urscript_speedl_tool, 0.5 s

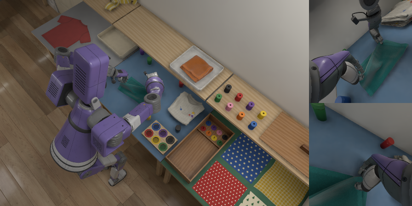R 12 1604 944, -35 91 -21, 77 41 49, 27, tips 15 26 124, 21 68 125, 4 68 125, -13 68 121. L -210 1524 981, -5 100 -3, -82 -6 -57, 0, tips 15 -44 122, 22 -56 125, 4 -53 123, -12 -51 122. Base. Camera 2353, 1 88 47, 100 -1 0

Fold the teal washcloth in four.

speedl(in_tool([0.001, -0.019, 0.012, 0.00, 0.00, 0.00]), a=5) # right
rq_move(218) # right
set_thumb([0.001, 0.010, -0.001]) # right
set_index([0.000, -0.015, 0.000]) # right
set_middle([0.000, -0.017, 0.000]) # right
set_ring([0.000, -0.009, 0.000]) # right
speedl(in_tool([0.000, 0.000, 0.000, 0.00, 0.00, 0.00]), a=5) # left
rq_move(255) # left
set_thumb([0.000, 0.000, 0.000]) # left
set_index([0.000, 0.000, 0.000]) # left
set_middle([0.000, 0.000, 0.000]) # left
set_ring([0.000, 0.000, 0.000]) # left
set_base([0.000, 0.000, 0.000])
